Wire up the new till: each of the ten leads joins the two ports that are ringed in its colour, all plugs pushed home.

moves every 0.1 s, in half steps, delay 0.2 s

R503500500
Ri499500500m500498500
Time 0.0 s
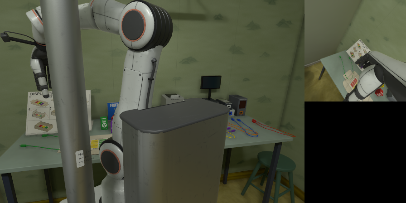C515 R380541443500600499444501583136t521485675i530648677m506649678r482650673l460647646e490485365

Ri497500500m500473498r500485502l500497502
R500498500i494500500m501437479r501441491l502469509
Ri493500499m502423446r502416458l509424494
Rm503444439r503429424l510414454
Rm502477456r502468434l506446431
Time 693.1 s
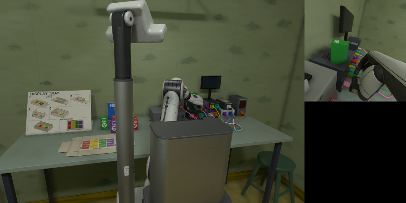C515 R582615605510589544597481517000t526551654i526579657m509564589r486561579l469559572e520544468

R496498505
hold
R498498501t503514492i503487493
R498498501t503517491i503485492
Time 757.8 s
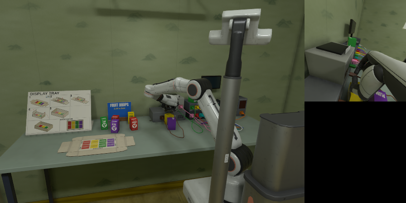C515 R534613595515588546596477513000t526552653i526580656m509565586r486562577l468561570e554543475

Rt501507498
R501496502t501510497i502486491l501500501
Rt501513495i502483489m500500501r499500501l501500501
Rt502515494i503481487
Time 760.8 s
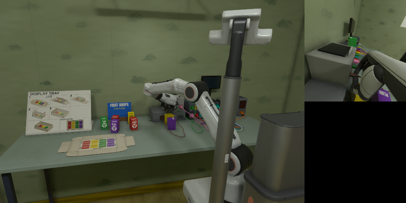C515 R533613599515588545598480508000t524553652i526581656m509564589r485561579l468559572e552548480

R502498499t503517492i504480488m500500499r500501499
R500498503500502503500t502513494i503484491m500501497r500501498l500501498
R499498508t501509496i502488493r500501497
R500498513t502510496i503487493m500500499r500500499l500500499
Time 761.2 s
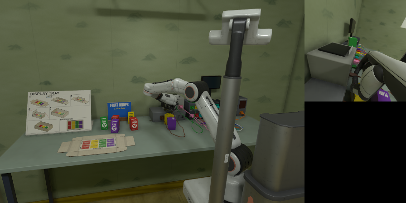C515 R533613598515589544597479509000t524553652i526581656m509564588r485562579l468560572e552547479

R500498513t503512495i503484491m500499501l501499501
Rt504515493i504482489m500499502r500500501
Rt505517492i504479487r500500501
Rt506519491i505477486l501500501
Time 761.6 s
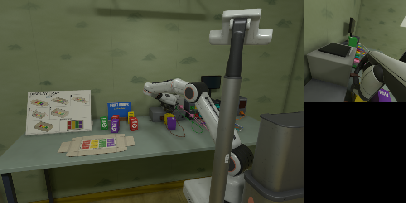C515 R533613599514589544598480508000t522554652i526581657m509565587r486562578l468560571e551549480

Rt505516493i504481489
R500500507t501505498i501493497
R501500504499496498500t500499500i500501500l500500499
Rt500498500r500500499
Rt501498500i500502499
R501498502i500501500
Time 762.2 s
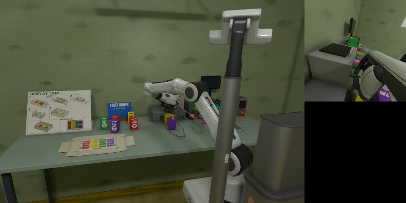C515 R533613600514588545598480509000t521553652i526582657m509564588r486562579l468560571e552548480

R503492498
R504480495
R504470492i500499500
R507464480499498508500
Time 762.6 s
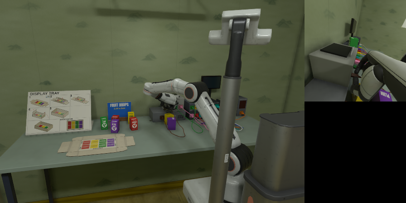C515 R533612600514589544597480509002t522551652i525584657m509564588r486561578l468559571e551548481

R511462464498494517500t501500501i500501500m500499504r500499502l501498503
R514466456497492522500m500499508r500498505l501497507
R514476456495492524500t502498502m500499508r500497510l502496507
R511486469495494516500m499500509r500498506l501498508
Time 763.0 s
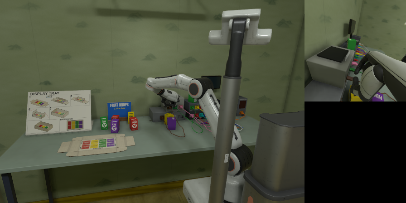C515 R533605595506590544598488512002t522551652i525584657m509563590r486561579l468558572e556542475

R508492481497496510500m499500508l501500504
Rt501499501m500499507r500498505l501500502
R502498496m500499505l501500503
R500496497498500501500
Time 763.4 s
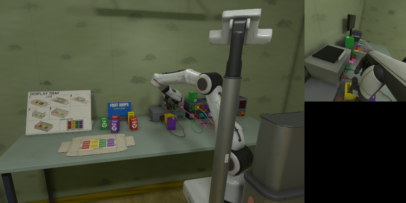C515 R535603589495591542599498517003t524549654i526585657m509563600r486558587l469555580e563535467

Rr500500503
Rr500501502l500500502
hold
hold
